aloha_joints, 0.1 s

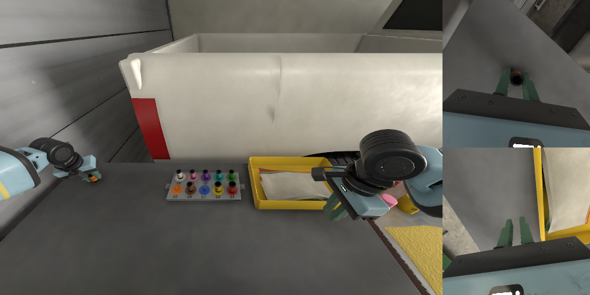R joints 96 66 -64 129 87 -100 -30, 393 -296 128, -1 0 -100, 100 0 -1, 15. L joints 101 63 -85 73 75 -64 38, 596 535 21, 28 12 -95, 41 -91 0, 25. Torso joints 400. Base. Head 0 40. Camera 201 0 514, 77 0 -64, 0 -100 0
[1.754, 1.097, -1.476, 1.276, 1.302, -1.120, 0.662, 0.23, 1.668, 1.151, -1.117, 2.244, 1.526, -1.747, -0.517, 0.14, 0.400, 0.000, 0.000, 0.000, -0.001, 0.697]

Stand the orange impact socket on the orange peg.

[1.754, 1.097, -1.476, 1.276, 1.302, -1.121, 0.662, 0.13, 1.668, 1.151, -1.117, 2.244, 1.526, -1.747, -0.517, 0.14, 0.400, 0.000, 0.000, 0.000, -0.003, 0.697]
